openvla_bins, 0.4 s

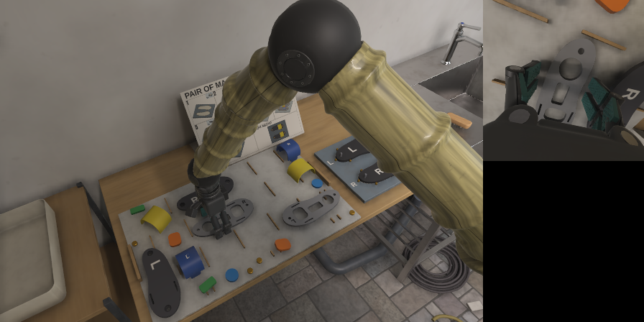R -79 186 984, 7 70 71, -52 -59 62, 85. Base. Camera 853, -7 -70 -71

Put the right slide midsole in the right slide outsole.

128 128 128 128 128 128 147 128 128 128
